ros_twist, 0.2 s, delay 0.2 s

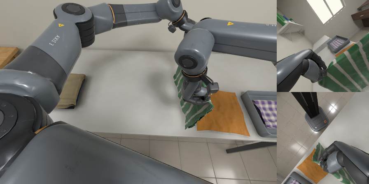R 401 -129 1108, 27 -82 -50, -16 48 -86, 0, tips 16 46 120, 24 58 124, 6 58 124, -13 54 121. L 677 -39 1110, 8 -20 -98, -30 93 -21, 0, tips 18 -42 122, 24 -57 124, 6 -56 124, -13 -52 121. Base. Head 21 57. Camera 116 25 1485, 50 19 -84, 35 -94 0

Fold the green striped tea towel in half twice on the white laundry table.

right_twist: {linear: {x: -0.046, y: 0.144, z: 0.007}, angular: {x: 0.35, y: 0.13, z: 0.00}}
right_gripper: {position: 0.000}
right_thumb: {thumb_x: 0.000, thumb_y: 0.000, thumb_z: 0.000}
right_index: {index_x: 0.000, index_y: 0.000, index_z: 0.000}
right_middle: {middle_x: 0.000, middle_y: 0.000, middle_z: 0.000}
right_ring: {ring_x: 0.000, ring_y: 0.000, ring_z: 0.000}
left_twist: {linear: {x: -0.049, y: 0.139, z: 0.007}, angular: {x: 0.23, y: 0.04, z: 0.00}}
left_gripper: {position: 0.000}
left_thumb: {thumb_x: 0.000, thumb_y: 0.000, thumb_z: 0.000}
left_index: {index_x: 0.000, index_y: 0.000, index_z: 0.000}
left_middle: {middle_x: 0.000, middle_y: 0.000, middle_z: 0.000}
left_ring: {ring_x: 0.000, ring_y: 0.000, ring_z: 0.000}
cmd_vel: {linear: {x: 0.000, y: 0.000}, angular: {z: 0.00}}
head: {pan: 0.00, tilt: 0.00}
